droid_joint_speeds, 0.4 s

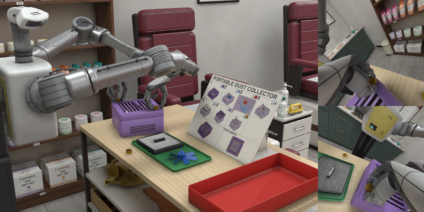R joints 99 30 -107 54 -31 94 54, 618 -30 134, 1 -1 -100, -94 35 -1, 29, tips 15 28 134, 25 74 135, 6 73 136, -11 43 71. L joints 105 47 -110 87 -56 101 14, 529 182 134, 0 0 -100, 82 -57 0, 17, tips 16 -34 134, 26 -68 135, 6 -67 135, -11 -47 60. Torso joints 644. Base. Camera -277 -1427 669, 52 80 -31, 84 -55 -1

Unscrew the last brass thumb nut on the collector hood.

[0.03, 0.56, -0.05, 0.87, 0.16, -1.35, 1.46, 0.85, 0.004, 0.018, 0.000, 0.000, -0.020, 0.000, 0.000, -0.019, 0.000, 0.000, 0.000, 0.000, -0.16, 0.30, -0.02, -0.03, 0.67, -0.46, 1.24, 0.98, 0.000, 0.003, 0.000, 0.000, 0.000, 0.000, 0.000, 0.000, 0.000, 0.000, 0.000, 0.000, -0.005, 0.000, 0.000, 0.000]
